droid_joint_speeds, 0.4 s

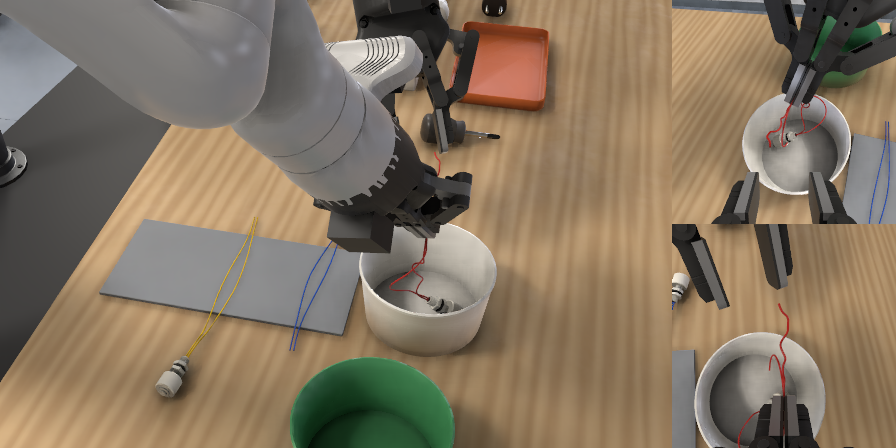R joints -36 35 -56 112 -2 23 85, 521 -143 138, 27 54 -80, 96 -5 29, 1. L joints 4 29 -37 114 -46 2 84, 495 -44 152, 37 -59 -72, -91 -39 -15, 32. Camera 612 -624 565, -24 71 -67, 95 31 0

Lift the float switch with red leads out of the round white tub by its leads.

[0.00, 0.00, 0.00, 0.00, 0.00, 0.00, 0.00, 1.00, 0.00, 0.00, 0.00, 0.00, 0.00, 0.00, 0.00, 0.63]
